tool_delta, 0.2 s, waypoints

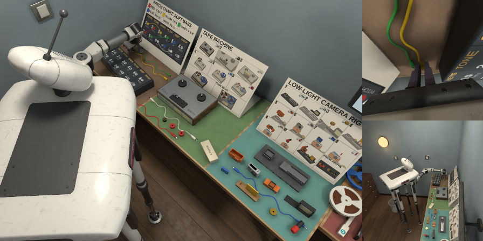R -330 1093 1331, -32 87 37, -67 6 -74, 10. Base. Camera 1129, -1 82 58, 100 1 0

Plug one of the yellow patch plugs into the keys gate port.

R477500463505515477490 B500500500
